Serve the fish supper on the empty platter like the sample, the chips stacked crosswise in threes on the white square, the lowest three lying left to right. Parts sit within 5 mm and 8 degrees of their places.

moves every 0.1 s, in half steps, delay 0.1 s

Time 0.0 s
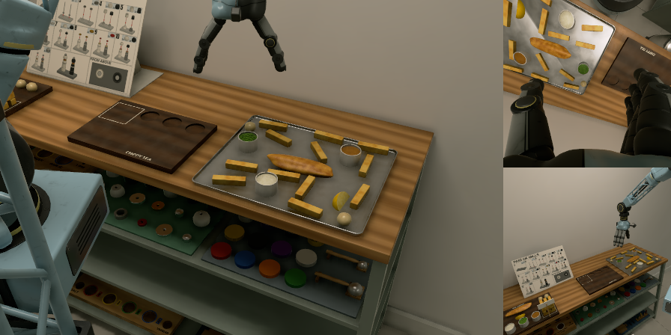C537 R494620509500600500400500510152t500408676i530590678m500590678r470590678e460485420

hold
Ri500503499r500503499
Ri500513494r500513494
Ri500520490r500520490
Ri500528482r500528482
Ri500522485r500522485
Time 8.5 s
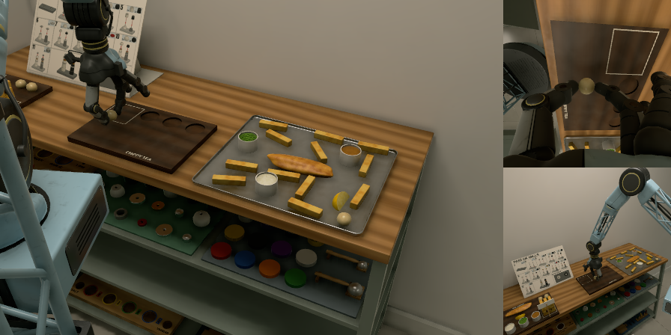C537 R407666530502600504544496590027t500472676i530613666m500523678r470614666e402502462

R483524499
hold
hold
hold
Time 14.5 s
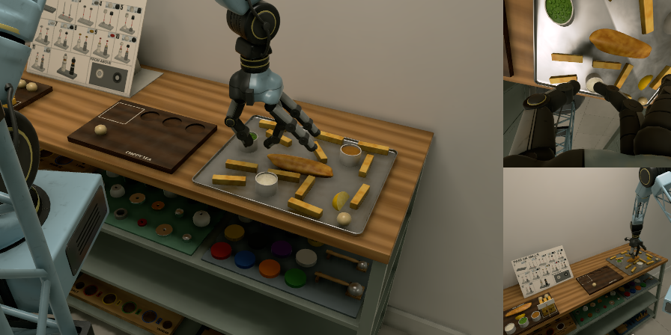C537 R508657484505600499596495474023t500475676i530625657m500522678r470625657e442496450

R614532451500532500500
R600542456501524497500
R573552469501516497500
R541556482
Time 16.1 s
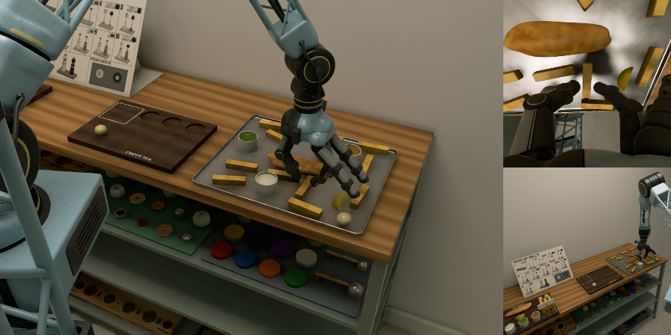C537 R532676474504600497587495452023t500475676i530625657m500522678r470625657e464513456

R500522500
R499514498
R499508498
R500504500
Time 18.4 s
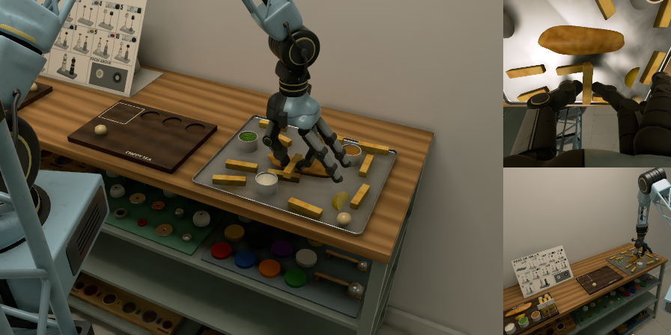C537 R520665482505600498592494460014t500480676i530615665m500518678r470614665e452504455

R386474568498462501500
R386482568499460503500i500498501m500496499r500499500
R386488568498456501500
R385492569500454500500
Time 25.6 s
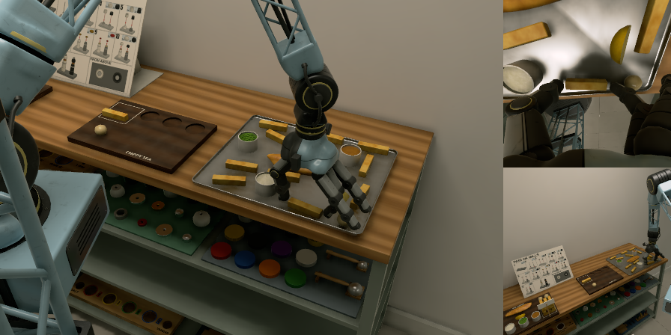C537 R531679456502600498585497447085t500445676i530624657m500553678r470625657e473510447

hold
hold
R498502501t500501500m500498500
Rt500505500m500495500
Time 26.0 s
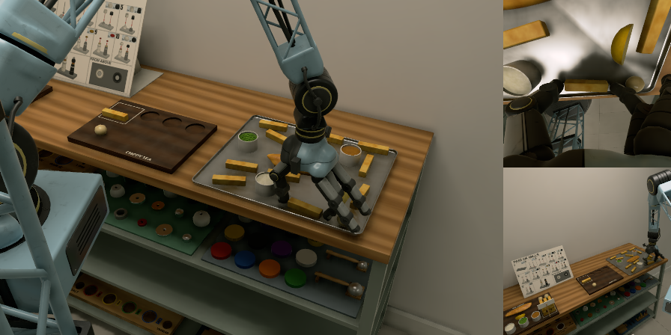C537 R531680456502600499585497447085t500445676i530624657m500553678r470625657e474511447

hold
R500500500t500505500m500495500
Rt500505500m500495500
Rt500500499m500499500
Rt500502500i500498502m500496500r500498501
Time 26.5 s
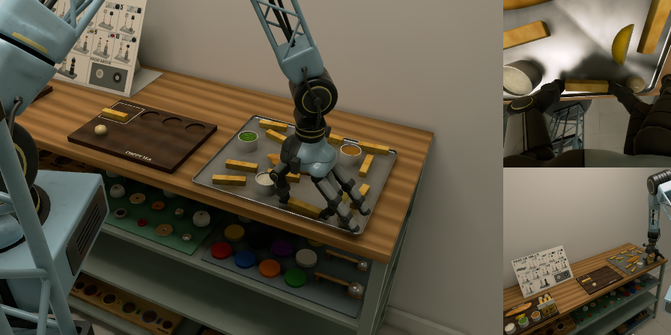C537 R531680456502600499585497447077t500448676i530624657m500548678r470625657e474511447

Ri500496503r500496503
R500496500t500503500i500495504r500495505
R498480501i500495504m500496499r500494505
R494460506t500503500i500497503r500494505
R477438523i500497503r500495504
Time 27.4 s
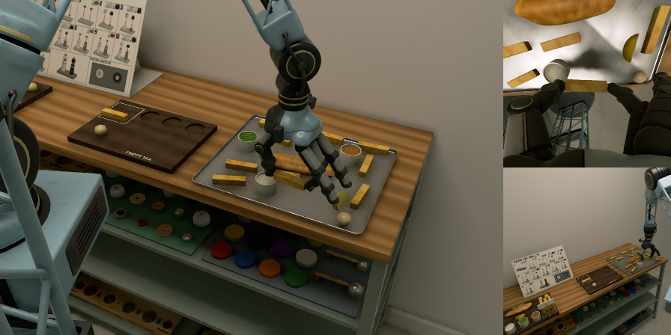C537 R520666465503600499585497447075t500448676i530615665m500547678r470614666e459501447

R404476590
R401486589500496500500
R402490588
R401494587500496500500
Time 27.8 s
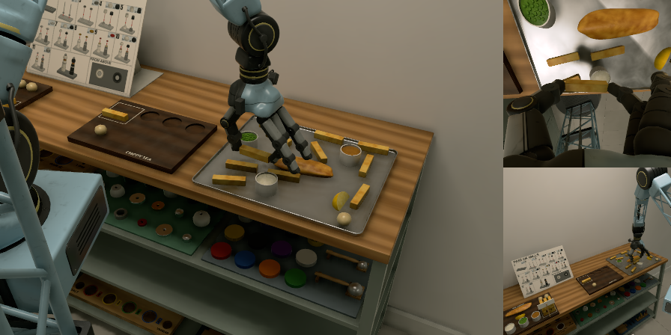C537 R501661483503600499586497449075t500449676i530613666m500547678r470614666e441498453

R401496589
R399498590501496502500
R401500589501496502500
R403500588500496500500
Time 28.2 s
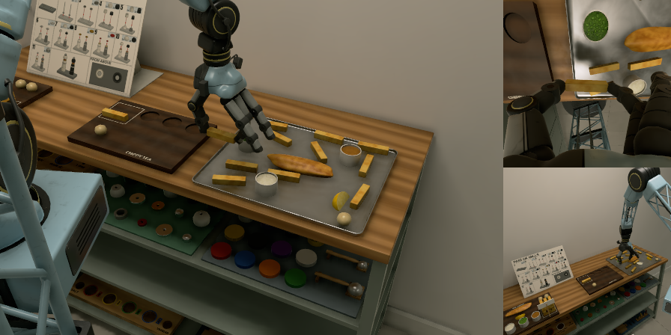C537 R481660501503600499587497451075t500449676i530613666m500547678r470614666e426499458

R401500589500496500500
R401500589500496500500
R401500587501496502500
R402502588501496502500
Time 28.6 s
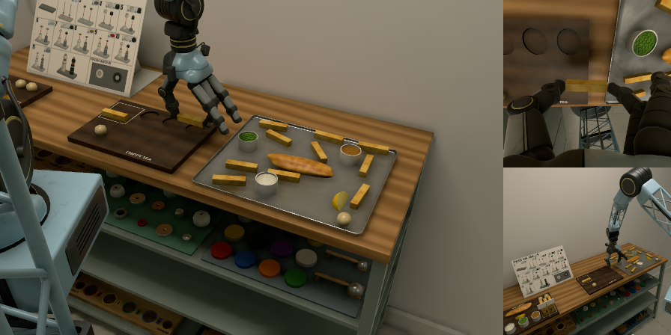C537 R461661519503600498588496453075t500449676i530613666m500547678r470614666e411503463

R401502589501496502500
R401506589500496500500
R401506589502496499500
R401512587
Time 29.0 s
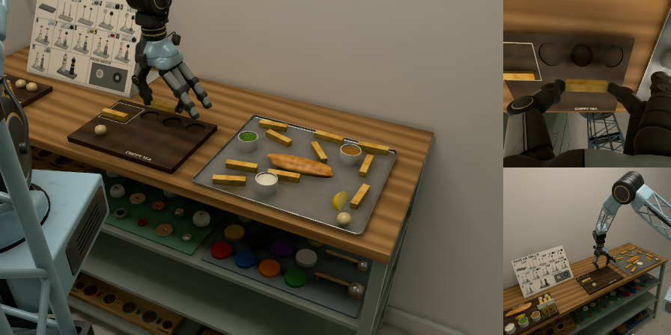C537 R441661536503600498589496455075t500449676i530613666m500547678r470614666e399509468

R404516587501498502500
R406524586501498502500
R411532580501496502500
R423540565
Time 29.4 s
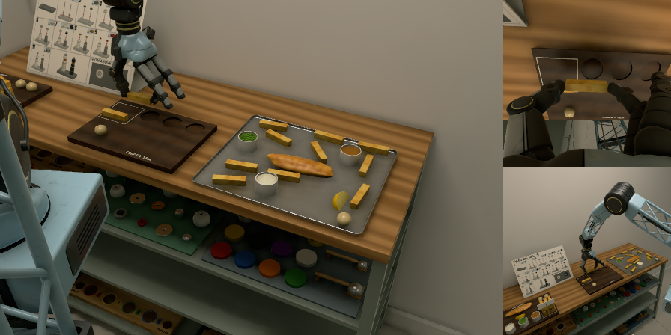C537 R422665554503600498590496456075t500449676i530613666m500547678r470614666e388519474

R444548549
R468548528
R487542513
R499524503
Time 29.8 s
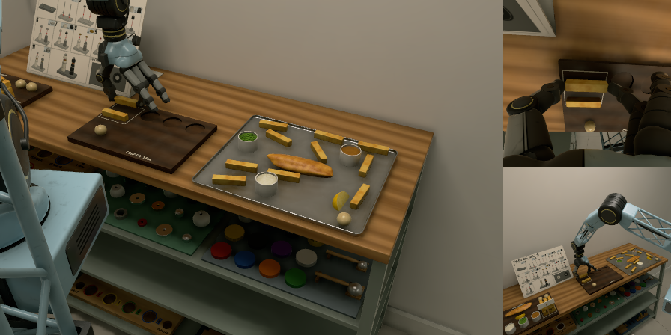C537 R412674563503600498590497457075t500449676i530613666m500547678r470614666e382530480

hold
hold
hold
hold
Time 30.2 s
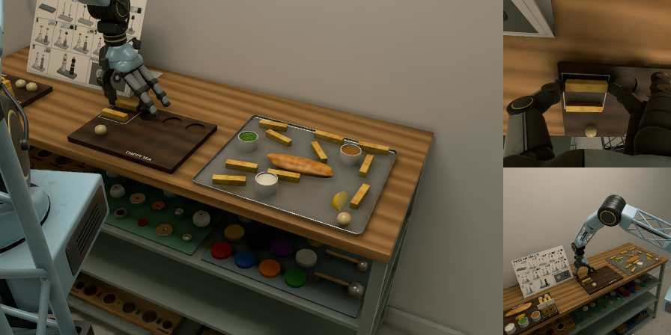C537 R412676563503600498590497457075t500449676i530613666m500547678r470614666e383532481

R500500500t500502500m500498500
R498500501500502500500t500501500m500499500
R499502503t500499500m500501500
hold
Rt500498500m500501500
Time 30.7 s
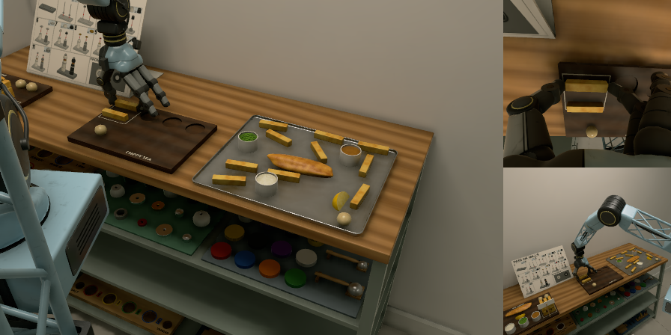C537 R412677563502600498590497457076t500448676i530613666m500548678r470614666e383532481

R502494499m500501500
R503478498t500496500m500503500
R511458495t500496500m500504500
R541444490i500501499m500504500r500501499
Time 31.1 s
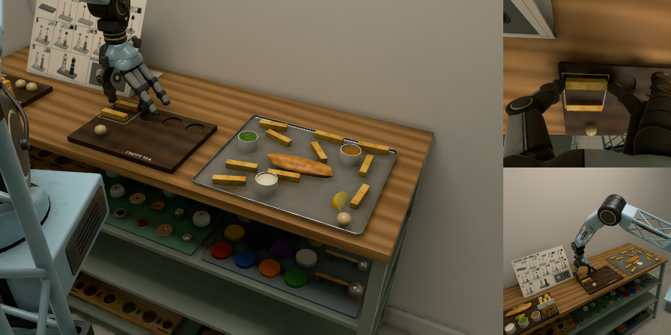C537 R412674563502600498590497457080t500446676i530613666m500550678r470614666e383531480

R576442481t500499500i500506495m500503500r500506495
R608452474500500500500i500509493r500508493
R623464469i500509493r500508493
R629478467i500506495r500506495
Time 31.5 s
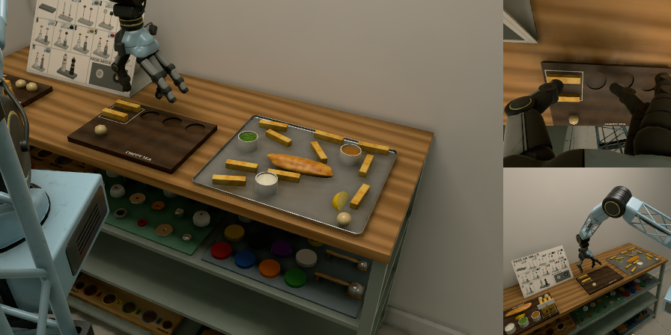C537 R428664559503600499590497457085t500444676i530620661m500553678r470619661e389523477

R632484468
R632490468i500502498
R633492465r500501499
R633496465500502500500
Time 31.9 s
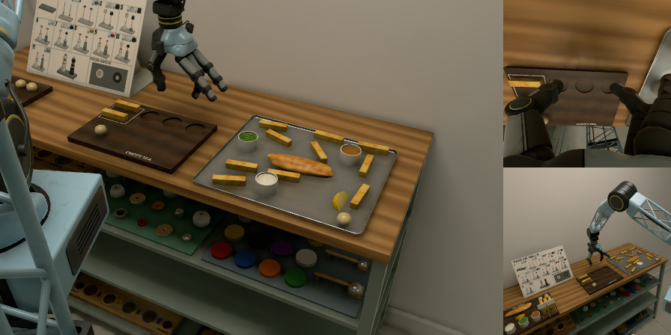C537 R454661553502600499590497457086t500444676i530624657m500553678r470624657e404519477

R634498467
R632498468
R632500468
R632500468
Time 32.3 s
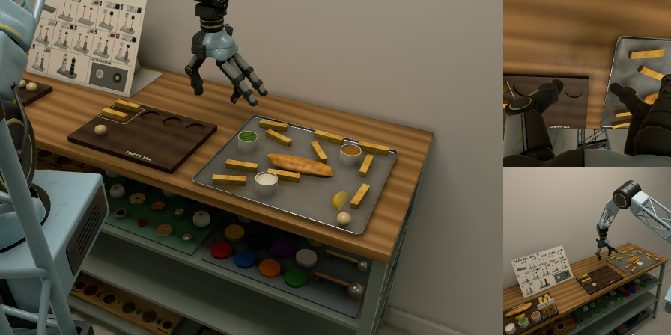C537 R481660546502600499590498456086t500444676i530625657m500553678r470624657e420519477

R634500467
R633502465
R631502466
R632506468
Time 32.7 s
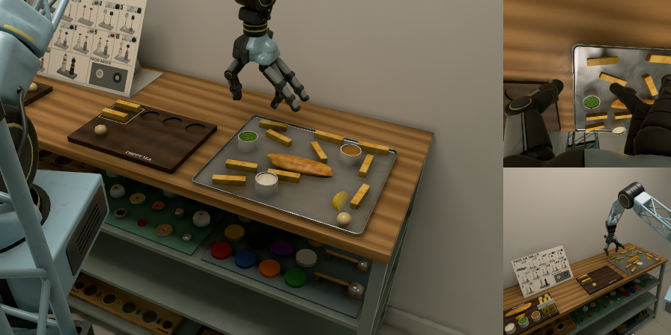C537 R507660540502600499590498456086t500444676i530625657m500553678r470624657e437523476

R632508468499502498500
R632512468
R629516467502502499500
R619526470
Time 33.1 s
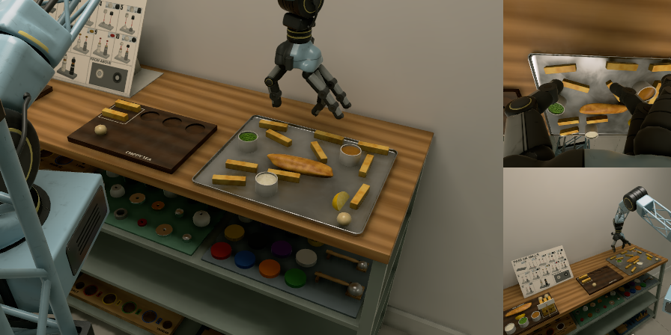C537 R534662533502600498590497456086t500444676i530625657m500553678r470624657e453530475

R602534473
R570544483
R539544491
R514532496
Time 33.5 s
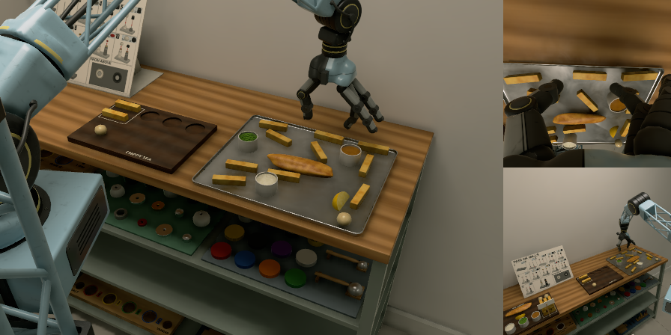C537 R552670529502600499589498455086t500444676i530625657m500553678r470624657e469540473

hold
hold
hold
hold
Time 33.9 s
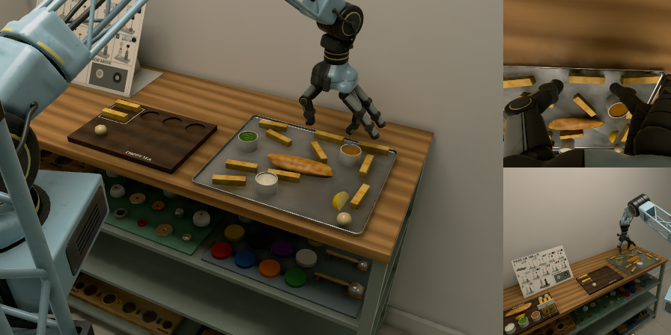C537 R553672528502600499589497455086t500444676i530625657m500553678r470624657e470543474

R500514500
R502528499500502500500
R502538499
R502534499
R499524498
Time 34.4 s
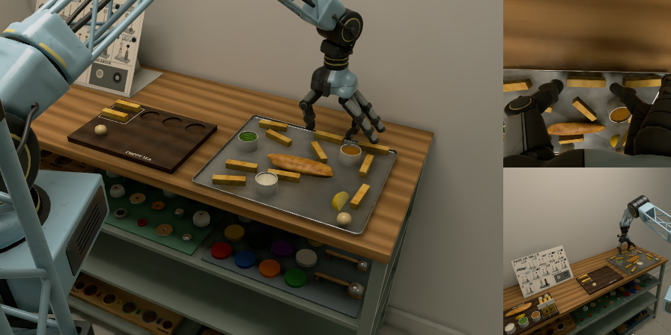C537 R554677528502600499589497454086t500444676i530625657m500553678r470624657e471546474

R500514500
R500506500
hold
hold
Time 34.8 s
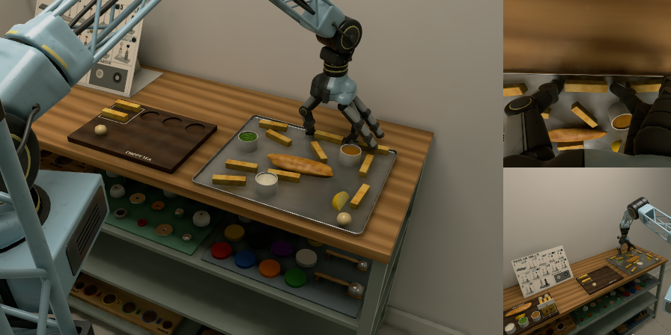C537 R554680528502600499589497454086t500444676i530625657m500553678r470624657e472548475

R500502500
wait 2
Rt500503500m500496500
Rt500505500m500495500
Rm500495500
Rt500505500m500495500
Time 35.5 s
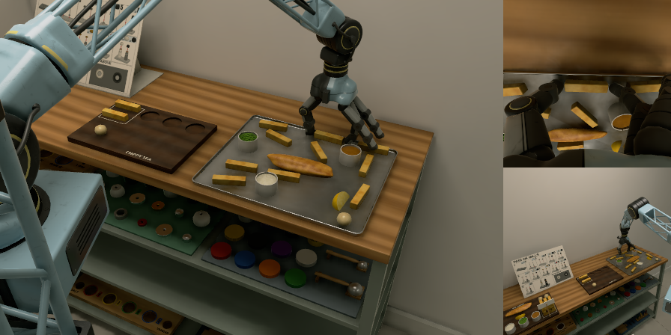C537 R554680528502600499589498454082t500445676i530625657m500551678r470624657e472548475

Rt500505500m500495500
Rt500501500m500499500
Rt500503500i500498502m500497500r500498502
R499498498i500494505r500497503e490502507
R497480499i500493506m500496500r500496504e486490504
R488458503t500503500i500493506r500494505
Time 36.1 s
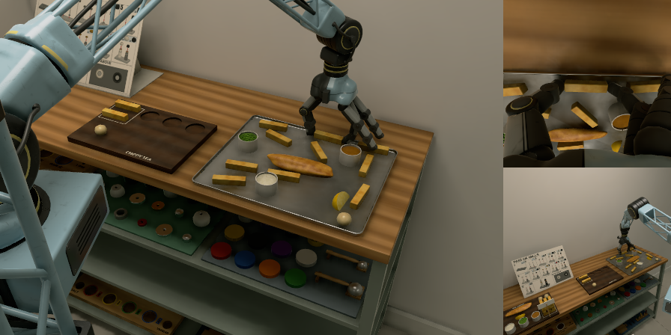C537 R554680528502600499589498454077t500447676i530623658m500547678r470623658e472548475

R458440509i500494505r500493506
R422440516t500503500r500493505
R388452523m500496500r500495504
R376464527
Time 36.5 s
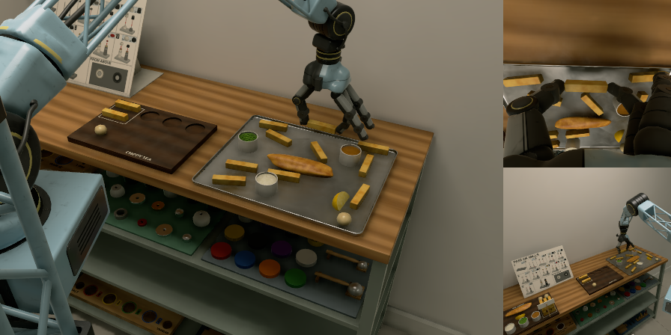C537 R546671530502600499589498454076t500448676i530615665m500547678r470616664e465539475

R369476526
R367484528
R365488527
R366492526498498501500
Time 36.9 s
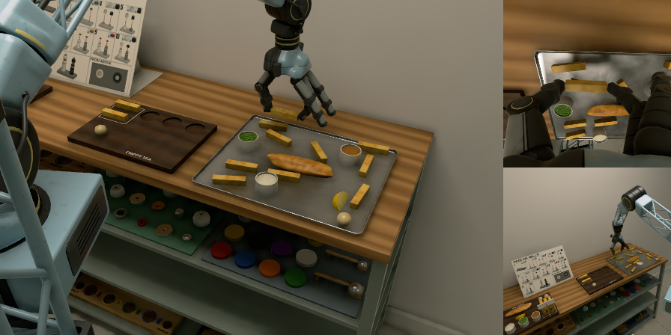C537 R520665535503600499589497454075t500448676i530615665m500546678r470614666e447528476

R366496526
R365498527
R365500527
R365498527
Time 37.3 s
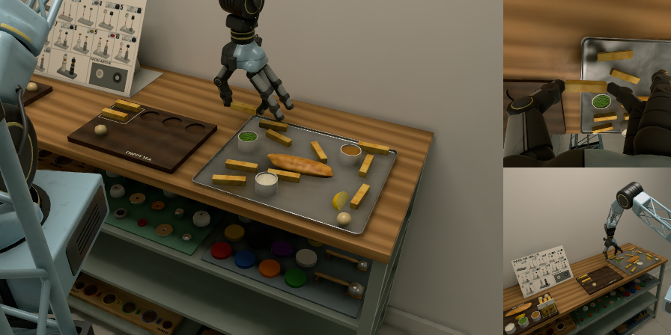C537 R493664540503600499589497455075t500448676i530614665m500546678r470613666e430522477

R366500526
R367500528
R367500528
R365500527500498500500
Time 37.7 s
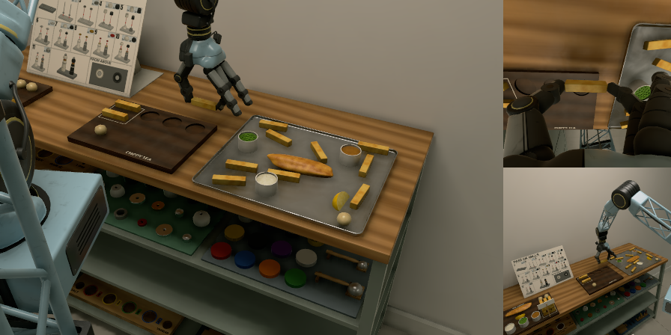C537 R466664545503600499589497455075t500448676i530614665m500546678r470613666e413519476

R365502527
R365504527
R366506526
R368508525
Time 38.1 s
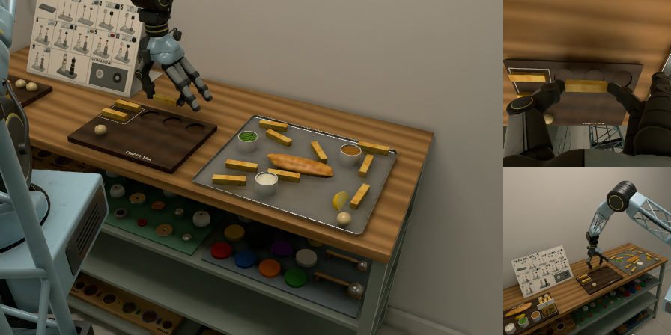C537 R439665551503600499590497456075t500448676i530614665m500546678r470613666e397519475

R378510523
R394514522
R424524516
R452530510
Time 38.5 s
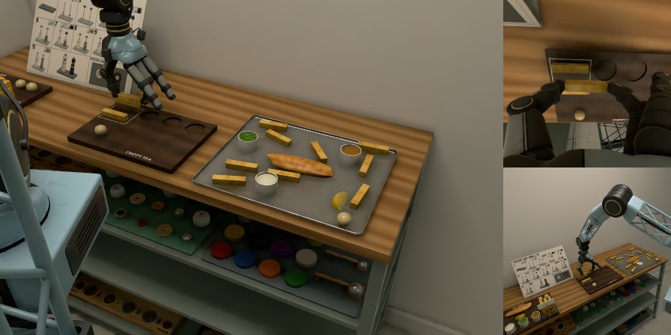C537 R415667555503600499590497456075t500448676i530614665m500546678r470613666e384522475

R479522504
hold
hold
hold
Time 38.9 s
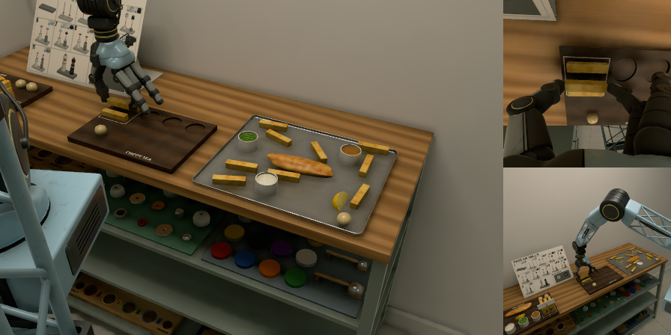C537 R408671557503600499590497456075t500448676i530614665m500546678r470613666e380525476

hold
R503506501500498500500
R503512501
R503518501500498500500
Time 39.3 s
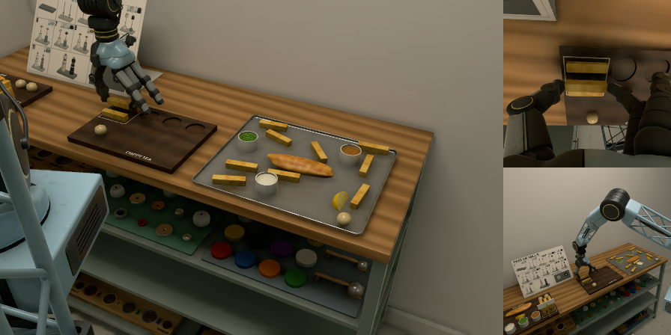C537 R409671557503600499590497456075t500448676i530614665m500546678r470613666e381525476

R500520500
R501518497
R501516497
R500510500
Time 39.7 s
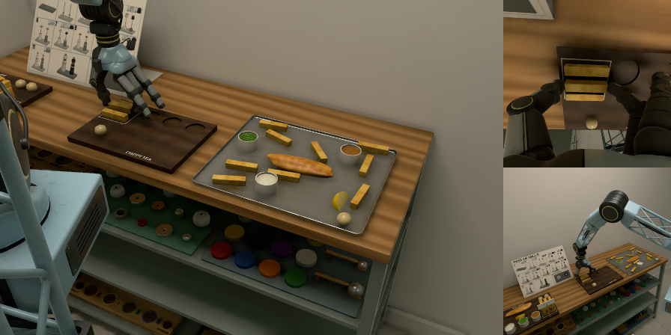C537 R409675557503600499590497457075t500448676i530614665m500546678r470613666e381527477

R500506500
hold
hold
R500500500
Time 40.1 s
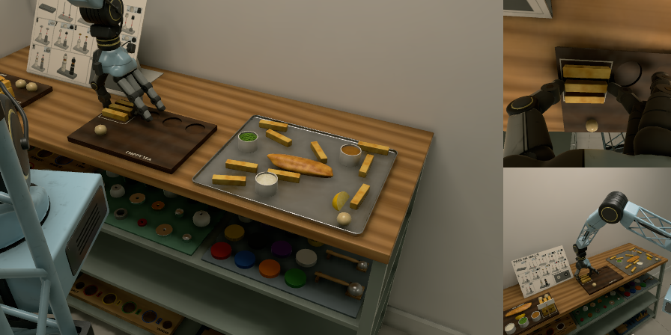C537 R409677557503600499590497457075t500448676i530614665m500546678r470613666e381528478

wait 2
R500498500t500501500m500498500
Rt500501500m500499500
Rt500499500m500501500
Rm500501500
Rt500498500m500501500
Rt500498500m500502500
R502492499t500495500m500504500
R502482499t500496500
